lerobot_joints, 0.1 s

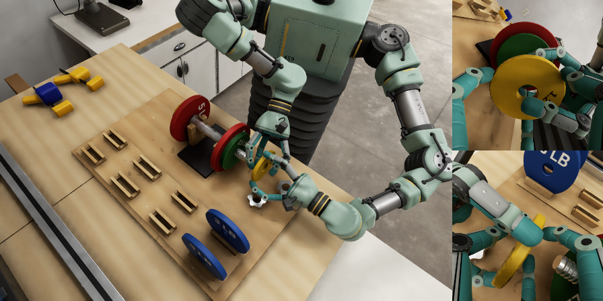R joints 118 3 -119 125 -155 94 22, 499 25 107, 76 5 -65, -7 -99 -15, 48, tips 0 -37 146, 25 15 146, -25 16 146. L joints 67 39 -79 79 -37 77 -118, 496 40 104, -26 -97 -2, 0 -2 100, 93, tips 0 55 146, 47 -28 146, -46 -27 146. Torso joints 477. Base. Camera 910 119 738, -53 -26 -81, -45 89 1
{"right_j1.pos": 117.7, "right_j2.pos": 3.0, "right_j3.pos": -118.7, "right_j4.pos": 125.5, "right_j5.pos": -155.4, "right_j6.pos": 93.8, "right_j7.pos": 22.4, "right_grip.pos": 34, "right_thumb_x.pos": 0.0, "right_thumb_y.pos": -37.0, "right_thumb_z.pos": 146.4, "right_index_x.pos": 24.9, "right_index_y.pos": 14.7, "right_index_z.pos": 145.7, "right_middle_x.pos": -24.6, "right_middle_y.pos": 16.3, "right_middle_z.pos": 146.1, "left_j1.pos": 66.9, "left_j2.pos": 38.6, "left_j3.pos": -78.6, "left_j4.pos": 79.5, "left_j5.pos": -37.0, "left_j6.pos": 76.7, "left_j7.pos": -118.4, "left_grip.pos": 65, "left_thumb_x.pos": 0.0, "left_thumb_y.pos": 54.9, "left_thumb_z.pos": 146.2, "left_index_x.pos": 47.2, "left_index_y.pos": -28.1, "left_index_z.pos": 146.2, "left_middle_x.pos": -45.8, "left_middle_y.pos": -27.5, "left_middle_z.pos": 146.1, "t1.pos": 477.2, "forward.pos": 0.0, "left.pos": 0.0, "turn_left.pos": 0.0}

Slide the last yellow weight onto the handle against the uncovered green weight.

{"right_j1.pos": 121.0, "right_j2.pos": 1.9, "right_j3.pos": -115.2, "right_j4.pos": 128.5, "right_j5.pos": -151.9, "right_j6.pos": 96.5, "right_j7.pos": 22.8, "right_grip.pos": 33, "right_thumb_x.pos": 0.0, "right_thumb_y.pos": -31.2, "right_thumb_z.pos": 147.0, "right_index_x.pos": 27.2, "right_index_y.pos": 15.2, "right_index_z.pos": 146.7, "right_middle_x.pos": -26.3, "right_middle_y.pos": 16.3, "right_middle_z.pos": 146.3, "left_j1.pos": 66.9, "left_j2.pos": 38.8, "left_j3.pos": -78.6, "left_j4.pos": 79.8, "left_j5.pos": -36.8, "left_j6.pos": 76.5, "left_j7.pos": -118.3, "left_grip.pos": 55, "left_thumb_x.pos": 0.0, "left_thumb_y.pos": 26.3, "left_thumb_z.pos": 141.5, "left_index_x.pos": 8.3, "left_index_y.pos": -4.6, "left_index_z.pos": 135.3, "left_middle_x.pos": -6.9, "left_middle_y.pos": -3.7, "left_middle_z.pos": 134.2, "t1.pos": 477.3, "forward.pos": 0.0, "left.pos": -0.1, "turn_left.pos": 0.0}
